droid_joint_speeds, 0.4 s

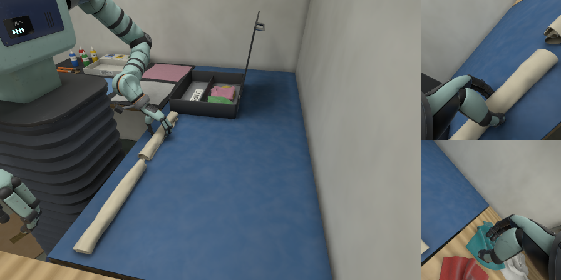R joints -25 94 10 130 72 -51 56, 349 -389 243, 0 0 -100, 100 9 0, 29, tips 12 19 105, 18 60 105, 3 60 105. L joints 17 47 -72 122 15 -90 114, 286 156 19, 3 0 -100, -100 -3 -3, 42, tips 13 -13 104, 18 -67 105, 3 -68 105. Torso joints 358. Base. Camera 662 -528 527, -21 79 -58, 97 25 0

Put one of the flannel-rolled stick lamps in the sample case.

[0.00, 0.00, 0.00, 0.00, 0.00, 0.00, 0.00, 0.64, 0.000, 0.000, 0.000, 0.000, 0.000, 0.000, 0.000, 0.000, 0.000, 0.00, 0.00, 0.00, 0.00, 0.00, 0.00, 0.00, 0.59, 0.000, -0.015, 0.000, 0.000, 0.010, 0.000, 0.000, 0.007, 0.000, 0.000, 0.000, 0.000, 0.000]
